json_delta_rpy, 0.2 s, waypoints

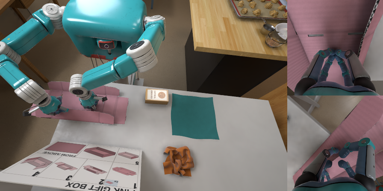R 522 -162 803, -1 1 -100, -100 1 1, 3, tips 0 3 121, 19 0 91, 0 20 91, -19 0 91. L 455 -14 775, 1 0 -100, 71 71 1, 3, tips 0 8 123, 8 0 123, 0 -9 123, -8 0 123. Base. Camera 726 267 1488, -47 -1 -88, -12 99 5

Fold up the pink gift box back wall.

{"right": {"position": {"x": 11.9, "y": 1.5, "z": 0.0}, "rotation": {"roll": -0.3, "pitch": -0.3, "yaw": 0.1}, "grip": 0.01, "thumb": {"thumb_x": 0.0, "thumb_y": 2.1, "thumb_z": -0.7}, "index": {"index_x": -0.4, "index_y": 0.0, "index_z": 0.7}, "middle": {"middle_x": 0.0, "middle_y": -0.2, "middle_z": -0.2}, "ring": {"ring_x": 0.4, "ring_y": 0.0, "ring_z": 0.7}}, "left": {"position": {"x": -0.2, "y": 0.4, "z": -14.7}, "rotation": {"roll": 0.4, "pitch": 0.6, "yaw": -0.1}, "grip": 0.05, "thumb": {"thumb_x": 0.0, "thumb_y": 0.9, "thumb_z": -0.3}, "index": {"index_x": 0.7, "index_y": 0.0, "index_z": 1.6}, "middle": {"middle_x": 0.0, "middle_y": -2.2, "middle_z": 1.9}, "ring": {"ring_x": -2.3, "ring_y": 0.0, "ring_z": 1.0}}}
